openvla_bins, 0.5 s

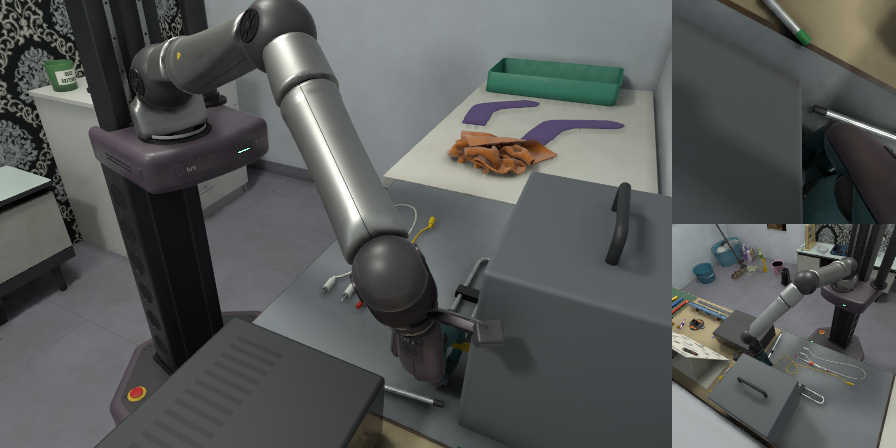R 171 163 648, 64 0 77, -22 96 18, 0, tips 17 37 105, 19 57 107, 6 45 64, -10 43 57, -22 42 51. Base. Camera 522, -2 -86 -52

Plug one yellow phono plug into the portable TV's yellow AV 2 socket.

136 129 124 129 127 127 0 128 128 128 128 128 128 128 128 127 128 128 127 128 128 128 128 128 128
